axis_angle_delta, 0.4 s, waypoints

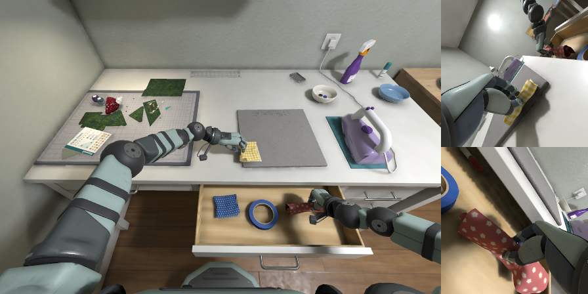R 390 -352 55, -1 -2 -100, 100 0 -1, 5, tips 11 24 105, 19 43 106, 4 41 104, -11 40 103. L 575 -81 157, 7 -49 -87, 5 87 -48, 0, tips 14 -37 102, 17 -49 105, 3 -48 104, -11 -44 102. Base. Head 0 52. Camera 130 -2 753, 61 0 -79, 0 -100 0

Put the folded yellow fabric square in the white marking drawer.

right position: -0.6 0.0 -1.3; gripper: 0.0; thumb: 0.2 1.8 -0.5; index: -0.1 -0.7 -0.3; middle: 0.0 -0.1 0.0; ring: 0.0 -0.1 -0.1
left position: -0.6 -0.8 4.1; rotation: 1.00 0.02 0.07 6.6; thumb: 0.0 -0.5 -0.1; index: 0.0 0.4 -0.1; middle: 0.0 0.2 -0.1; ring: 0.0 0.0 0.0
base: 0.0 0.0 0.0
